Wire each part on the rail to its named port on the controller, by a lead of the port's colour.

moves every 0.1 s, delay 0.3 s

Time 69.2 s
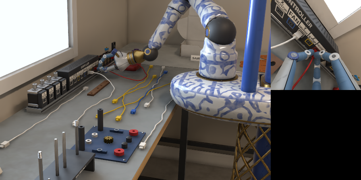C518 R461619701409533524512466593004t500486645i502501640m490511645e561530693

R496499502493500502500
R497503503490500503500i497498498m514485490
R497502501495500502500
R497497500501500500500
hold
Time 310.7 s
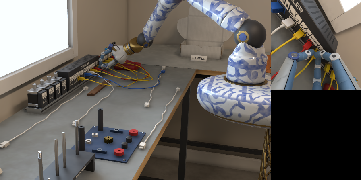C518 R462620710418554520502468595005t500487645i502502640m490512645e549525657

R502501500t500497500i503502501m497501500
R503499499t500496500i503502501m496501500
R505497499t500498500i503502500
R507494498t500498500i506503502m498498500
R511491497t500498501i508504504m498497501
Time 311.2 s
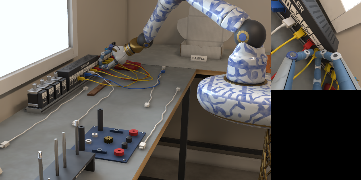C518 R462620710418554520502468595012t500484645i505503641m488514645e549525657

R516489495i508505505m497497501
R521488494t500498501i507504504
R527491493
R533495492m499499500
R537498490
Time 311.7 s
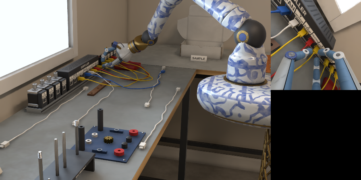C518 R469616708418554520502468595023t500480646i515509646m483511646e553518655

R539499489
R537500489i501500500e510487497
R535500491
R525501493
R516500496
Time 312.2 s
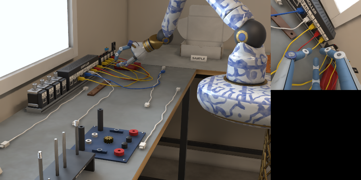C518 R488614703418554520502468595025t500479647i517510646m482511646e560510654

R508500498
R503500499
hold
hold
B503497500
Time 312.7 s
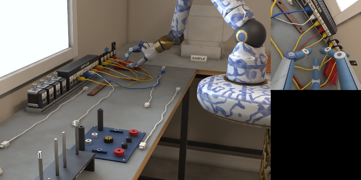C518 R496614700418554520502468595025t500479647i518510646m482510646e562508654

B510488500
B520475501
B529465501
B534459501
B534460501
B528466501
